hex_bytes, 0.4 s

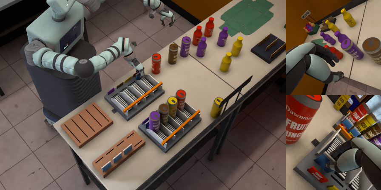R -19 1446 1137, 3 100 2, 70 -1 -72, 0, tips 13 34 104, 19 46 105, 3 45 103. L 138 1299 1377, 0 100 0, -100 0 -6, 23, tips 13 -22 104, 20 -57 105, 5 -57 105. Base. Camera 1511, 0 82 57, 100 0 0

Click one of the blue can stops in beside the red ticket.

802804803800800800D9280F75381B80086E81180586980E8037FC803800800800B7E800800800800800800800800800800800800
